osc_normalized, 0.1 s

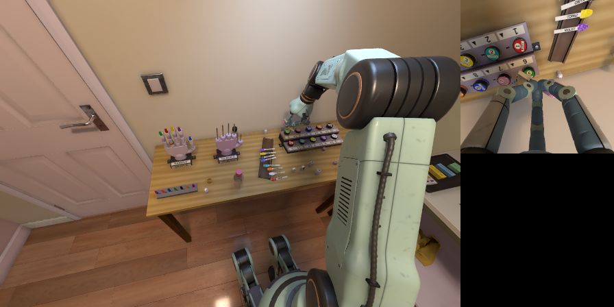R 554 -255 815, 21 6 -98, 74 64 20, 0, tips 0 -7 147, 6 4 148, -7 4 147. Base. Camera 83 187 1301, 61 -19 -77, -30 -95 0

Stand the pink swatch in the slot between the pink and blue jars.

[-0.006, -0.115, 0.030, 0.121, -0.113, -0.194, 1.00, 0.000, 0.000, 0.000, 0.000, 0.000, 0.000, 0.000, 0.000, 0.000, 0.000, 0.000, 0.000]
